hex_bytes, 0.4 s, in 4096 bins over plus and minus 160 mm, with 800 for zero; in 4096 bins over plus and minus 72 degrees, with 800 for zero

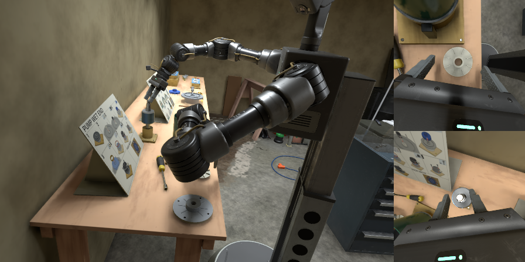R -214 358 1211, -45 84 -30, -55 1 83, 46. L 73 518 889, 11 89 45, 97 0 -23, 110. Base. Camera 575, 4 39 92, 99 -10 0

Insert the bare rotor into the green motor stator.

77380890680080080094F800800800800800800000800800800
